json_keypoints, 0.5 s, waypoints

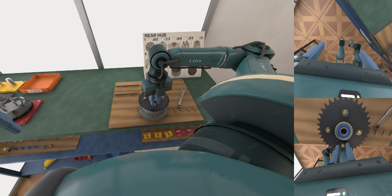R 325 -278 123, 0 0 -100, -30 -95 0, 18. L 377 177 261, 0 0 -100, 0 -100 0, 110. Base. Head -38 47. Camera 92 -49 491, 54 -42 -73, -61 -79 0
{"right": {"points": [325.7, -278.1, 242.9, 331.2, -260.0, 122.9, 319.8, -296.2, 122.9]}, "left": {"points": [377.3, 176.8, 380.8, 377.4, 111.7, 260.8, 377.2, 241.7, 260.7]}, "base": [0.0, 0.0, 0.000], "head": [-0.662, 0.814]}

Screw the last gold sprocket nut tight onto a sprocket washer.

{"right": {"points": [325.7, -278.1, 233.1, 326.6, -259.1, 113.1, 324.3, -296.9, 113.1]}, "left": {"points": [377.4, 176.8, 380.9, 377.5, 111.8, 261.0, 377.3, 241.8, 260.9]}, "base": [-0.2, 0.0, 0.000], "head": [-0.659, 0.813]}
